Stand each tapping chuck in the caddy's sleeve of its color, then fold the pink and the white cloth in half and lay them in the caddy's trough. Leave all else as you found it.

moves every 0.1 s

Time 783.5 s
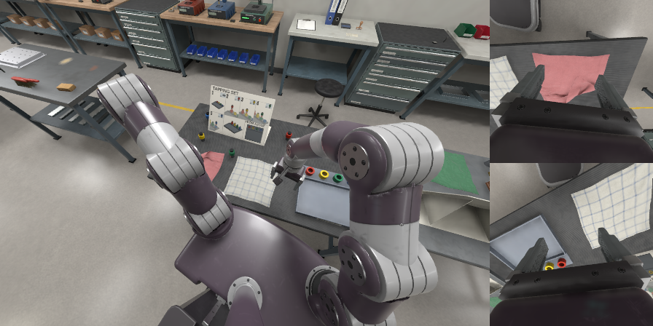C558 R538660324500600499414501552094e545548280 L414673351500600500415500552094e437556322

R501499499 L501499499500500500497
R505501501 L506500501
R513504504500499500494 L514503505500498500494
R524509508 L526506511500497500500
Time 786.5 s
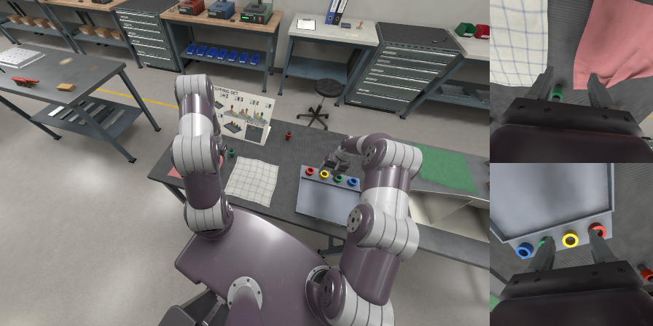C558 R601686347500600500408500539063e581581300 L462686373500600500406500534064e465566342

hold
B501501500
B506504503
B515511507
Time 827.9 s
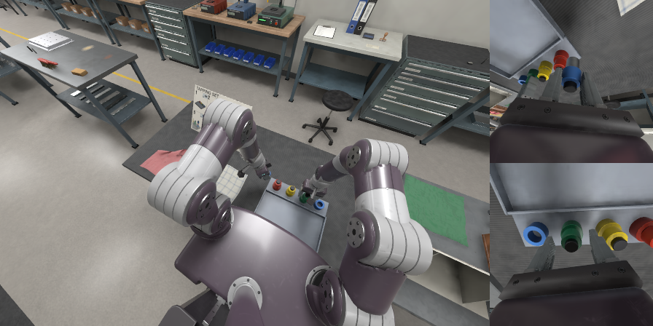C558 R574700322500600499406500534064e568576296 L525679345537592510474500597035e488563311

R505461493 L536498473
R514467481 L542498468
R525479468 L545498466
R531488460 L546498466
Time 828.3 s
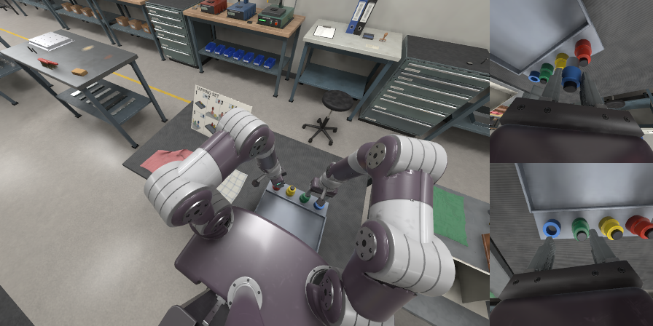C558 R578687317500600500406500534064e571564288 L540679334537592511474499596035e497564304

R533493458 L546498467
R532495457 L547498469
R532495457 L547498472
R532494457 L550497476
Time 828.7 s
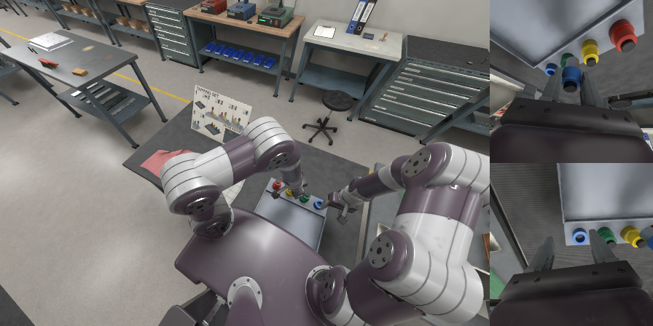C558 R592683298499600500406499534064e580560278 L561679320537592510474500597035e509565299

R532494458 L551498480
R529495461499500499500 L548498488
R525496466 L544498496
R523496468 L540501500
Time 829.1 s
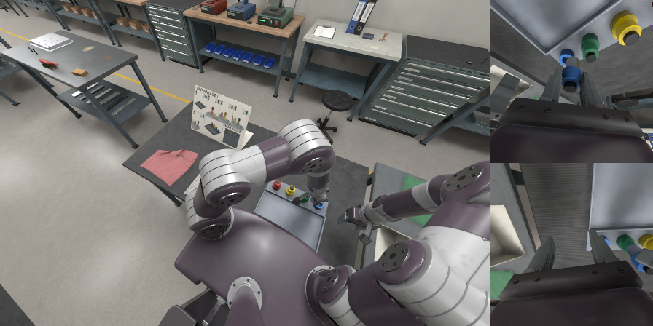C558 R603682285499600500406499534064e588557268 L579679314537592510474500597035e526565299

R524495466 L536511502
R525495466 L531520502
R520496472 L519522501
R513497480 L507518501
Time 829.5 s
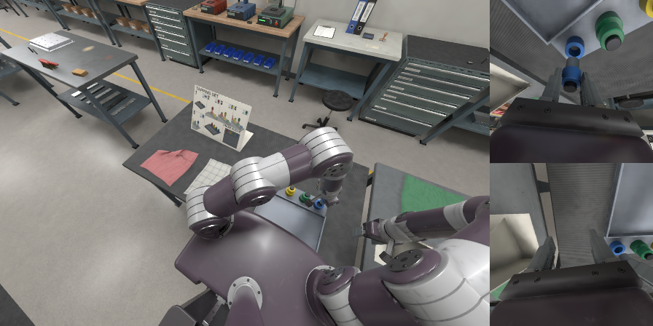C558 R613680271499600500406499534064e594556259 L593686314537592510474500597035e538573300

R505498490 L500509501
hold
hold
hold
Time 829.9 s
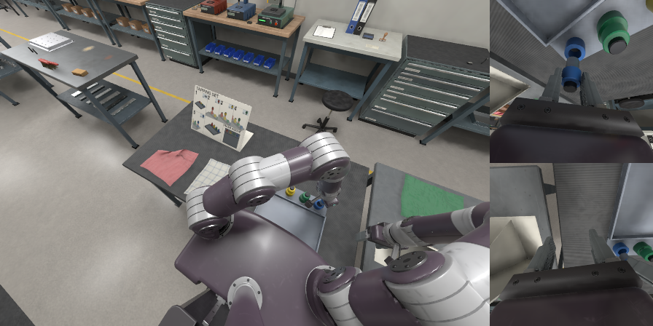C558 R615680268500600499406500534064e595556257 L594689314538592510474500597035e538576300

R500499499
hold
L497499500
L496499501
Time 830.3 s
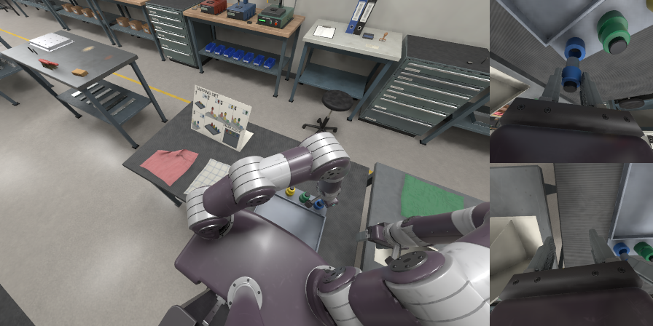C558 R615680268500600499406500534064e595556257 L594690314537592510474500597035e538576300

hold
hold
hold
L499499499
L498502499
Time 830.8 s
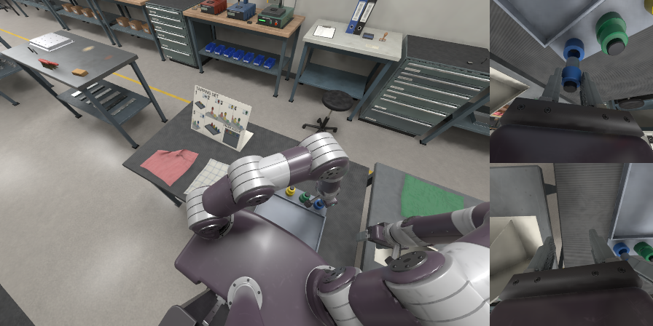C558 R615680268500600499406500534064e595556257 L593690315537592510474500597035e537576300

L497506500
L497507500
L498507500
L499508499
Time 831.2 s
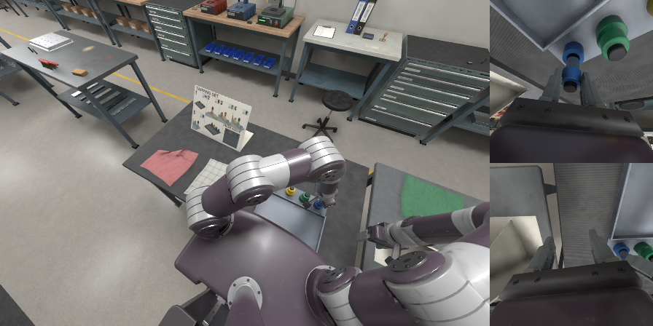C558 R615680268500600499406500534064e595556257 L593693315537592510474500597035e537580300

L498509499
L498509499
hold
hold
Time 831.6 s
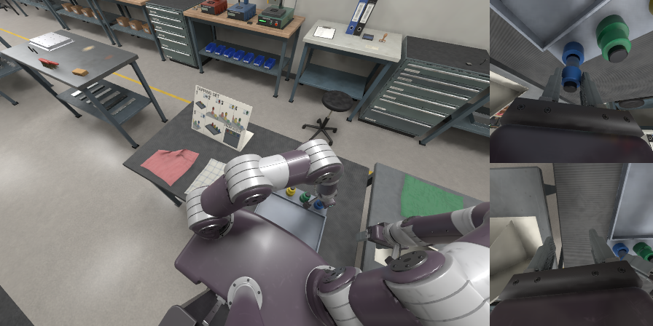C558 R616680268500600499406500534064e597557258 L595694315539592510474500597035e538581300

L498502499
L499496499
L501491500
L503487501
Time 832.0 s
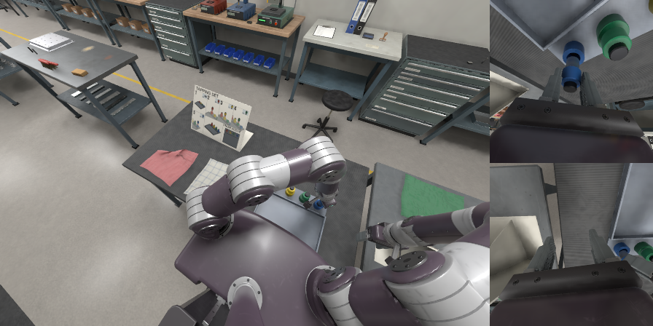C558 R615680268499600499406500534064e595556257 L594692315537592510474500597035e537579300

hold
L500495500
hold
hold
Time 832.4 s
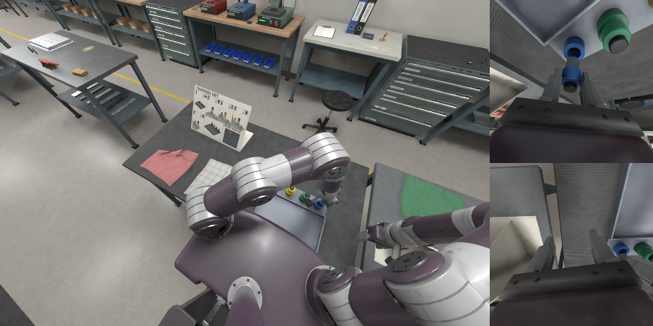C558 R615680268500600499406500534064e595556257 L595690315537592510474500597035e539577301

L496501499
L493504498
L493505498
L496506499
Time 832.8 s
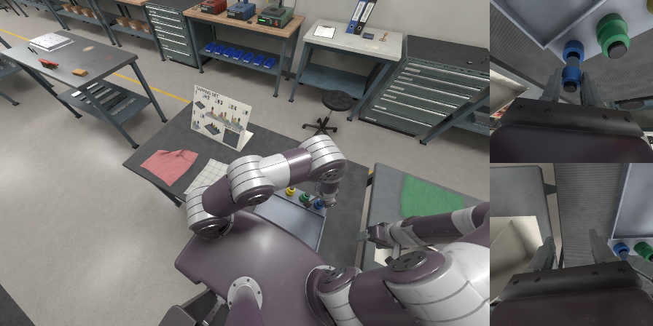C558 R615680268500600499406500534064e595556257 L593692315537592510474500597035e537579300

L498508500
L499509500
L499507500
hold
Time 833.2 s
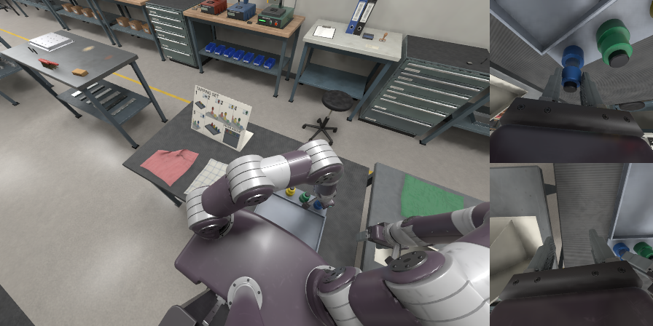C558 R616680268500600499406500534064e595556257 L593696315537592510474501597035e538582300

L499498500
hold
hold
hold
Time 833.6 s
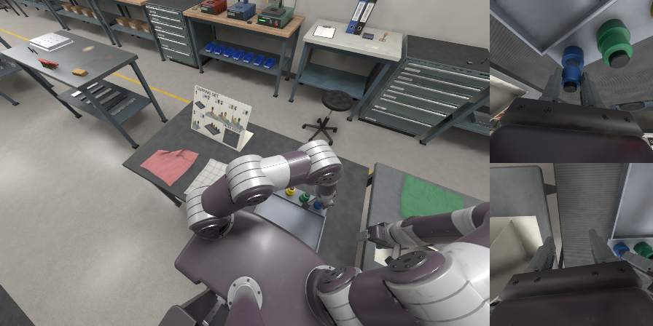C558 R615680268500600499406500534064e595556257 L593696315537592510474501597035e537582300

hold
L500498500
L500498501
hold
hold
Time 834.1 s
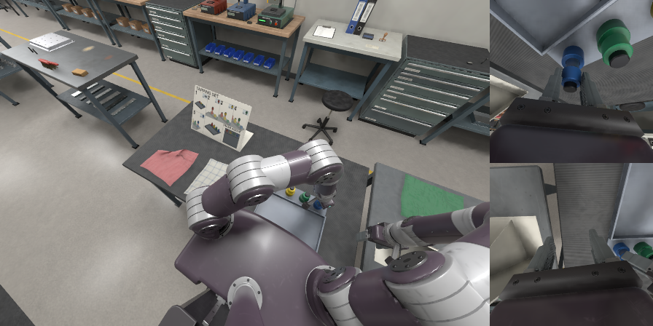C558 R615680268500600499406500534064e595556257 L593696315537592509474501597035e538582301

L500503501
L500507501
L500510501
L501510501501500499528
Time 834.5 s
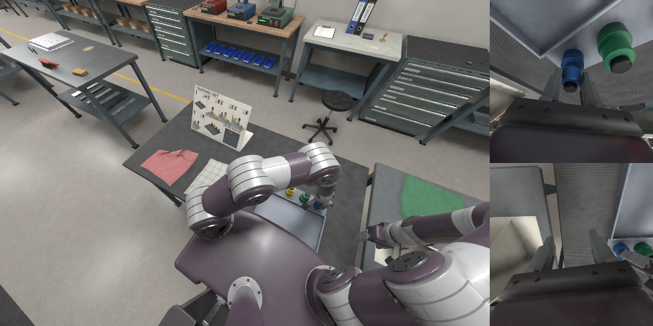C558 R616680268500600499406500534064e596556257 L593699315537592509474501597035e538585301

L501506501
hold
R499499500
L498499499
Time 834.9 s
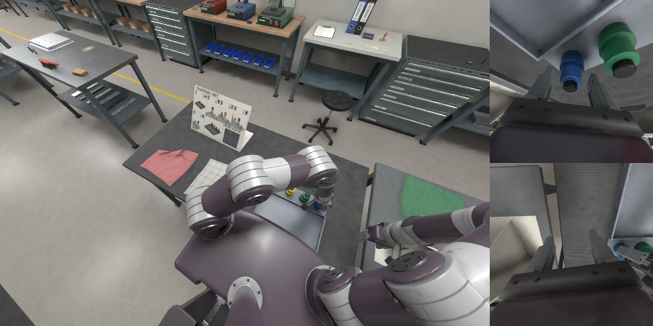C558 R615680268499600499406500534064e595556257 L594701315538592510474500597063e537588300

hold
hold
hold
hold
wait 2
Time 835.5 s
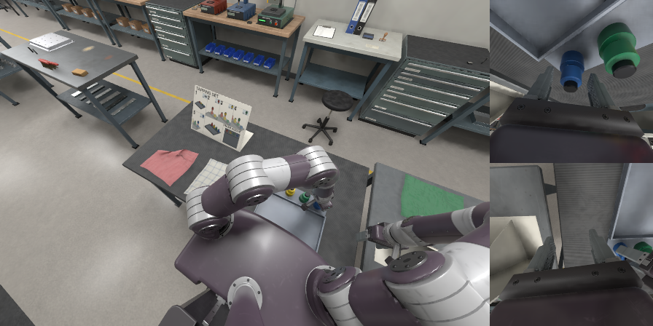C558 R615680268500600499406500534064e595556257 L593701315538592510474500597063e537588300

hold
hold
R492500505500496500500 L498490499
R485501511500491500496 L498479500
R477502518500487499500 L496468501
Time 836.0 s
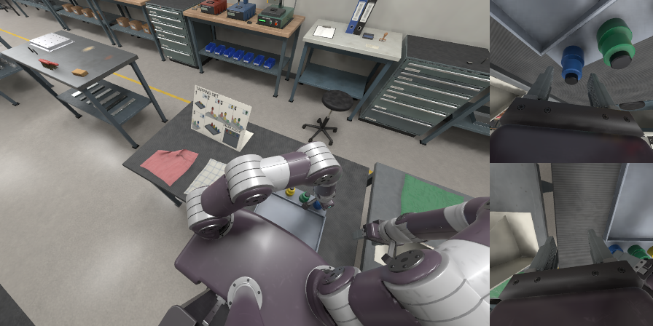C558 R612680271500600499403500526060e594556259 L593695315538592510474500597063e537584300

R472502521500484499500 L491463503500501501497
R469503523500482500500 L480471506500507503500
R469503524501482501495 L469485510501514506500
R469503524501482501500 L461496514501517507497
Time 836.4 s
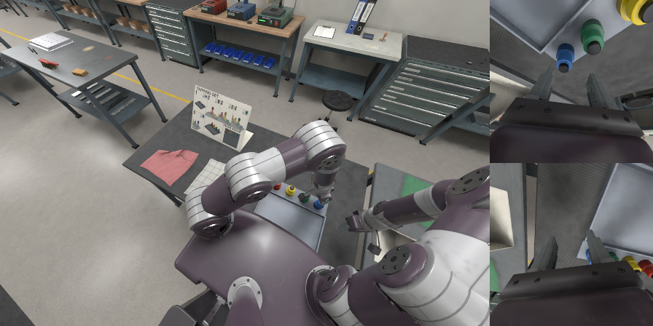C558 R600682281500600499400500501055e588557267 L585685319534594507487498599057e534570303

R469503524501482500497 L456500516501518508494
R468503524500482500500 L454501516501518508500
R468503524500482500500 L453501516502518508497
R469503524501481501500 L453502516502518508500
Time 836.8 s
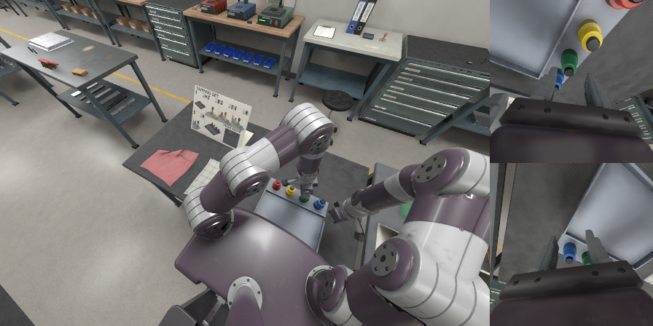C558 R588683290501600499403500475052e580558275 L568685326525597501512495599051e529566311

R469503524501481501495 L453502517502519508497
R469503524501482500500 L453502517502519508500
R469503524501482500500 L454501517502518508496
R468503524501482501500 L454501517502518508500
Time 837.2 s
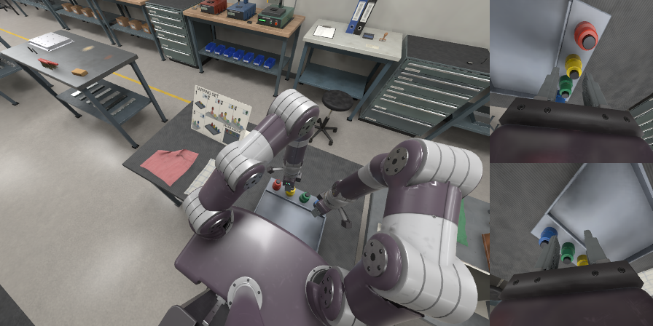C558 R578685299501600500411501454047e571560282 L552686333516599499535495593044e522563319

R469503524500482501495 L454501516502518509497
R469503523500482500500 L454501516502518508500
R471503522501482500500 L456501516502518508500
R475502519501485501500 L463502513502515507500
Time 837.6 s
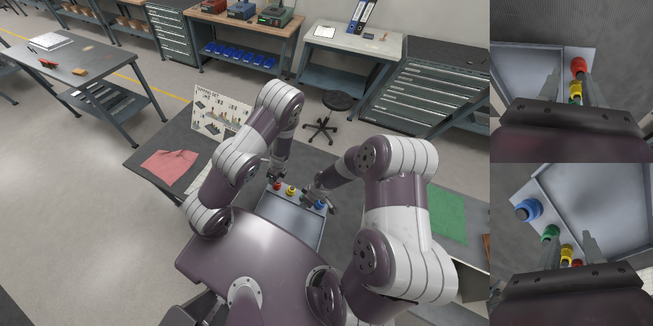C558 R566686309501600500426500433042e562562288 L534686340505600499558498581041e516562326

R481502515501489501500 L472501510501511505500
R489501508500494501500 L484500505501506503500
hold
R500499499501499500500
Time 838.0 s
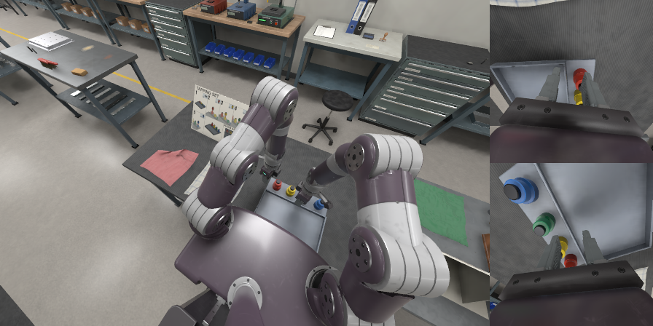C558 R561687313500600499434500425042e558564290 L527686343500600500566500575041e513562328

hold
hold
hold
hold
